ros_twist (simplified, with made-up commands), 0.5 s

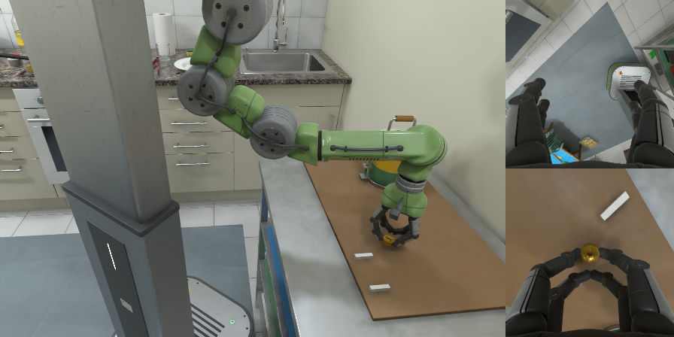R 231 -555 47, 0 0 -100, 3 100 0, 20, tips 18 -17 146, 18 19 146, -18 7 142, -18 -5 142. L 324 477 196, 0 0 -100, 0 -100 0, 126, tips 18 74 147, 18 -74 147, -18 -74 147, -18 74 147. Base. Camera -460 -579 629, 70 44 -56, 55 -83 3

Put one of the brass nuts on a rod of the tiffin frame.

right_twist: {linear: {x: -0.001, y: -0.001, z: 0.007}, angular: {x: 0.00, y: 0.00, z: 0.00}}
right_gripper: {position: 0.005}
right_thumb: {thumb_x: 0.000, thumb_y: 0.000, thumb_z: 0.000}
right_index: {index_x: 0.000, index_y: 0.003, index_z: 0.002}
right_middle: {middle_x: 0.000, middle_y: 0.000, middle_z: 0.000}
right_ring: {ring_x: 0.000, ring_y: -0.001, ring_z: 0.002}
left_twist: {linear: {x: 0.000, y: 0.000, z: 0.000}, angular: {x: 0.00, y: 0.00, z: 0.00}}
left_gripper: {position: 0.126}
left_thumb: {thumb_x: 0.000, thumb_y: 0.000, thumb_z: 0.000}
left_index: {index_x: 0.000, index_y: 0.000, index_z: 0.000}
left_middle: {middle_x: 0.000, middle_y: 0.000, middle_z: 0.000}
left_ring: {ring_x: 0.000, ring_y: 0.000, ring_z: 0.000}
cmd_vel: {linear: {x: 0.000, y: 0.000}, angular: {z: 0.000}}
